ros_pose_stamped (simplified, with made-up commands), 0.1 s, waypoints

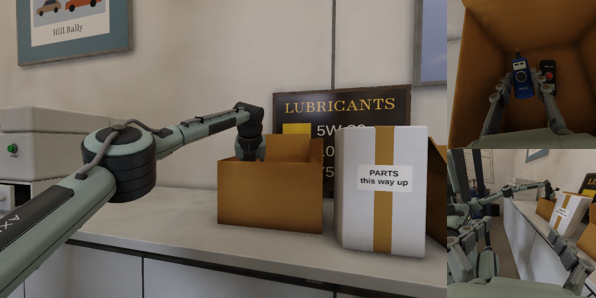R 310 -337 1198, 36 93 -7, 93 -37 -9, 116. L 858 144 1103, 64 6 -77, 9 -100 0, 39. Camera 155 26 1219, 96 29 -3, 29 -96 0
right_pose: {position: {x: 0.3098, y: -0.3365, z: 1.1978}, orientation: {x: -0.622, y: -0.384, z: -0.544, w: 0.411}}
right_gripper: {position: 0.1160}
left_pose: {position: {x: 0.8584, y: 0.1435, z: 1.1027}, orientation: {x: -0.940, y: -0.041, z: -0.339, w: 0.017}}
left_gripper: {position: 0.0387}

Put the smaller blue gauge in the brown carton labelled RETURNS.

right_pose: {position: {x: 0.3091, y: -0.3360, z: 1.1976}, orientation: {x: -0.622, y: -0.385, z: -0.544, w: 0.411}}
left_pose: {position: {x: 0.8646, y: 0.1511, z: 1.0326}, orientation: {x: -0.954, y: -0.028, z: -0.297, w: 0.009}}
left_gripper: {position: 0.0297}
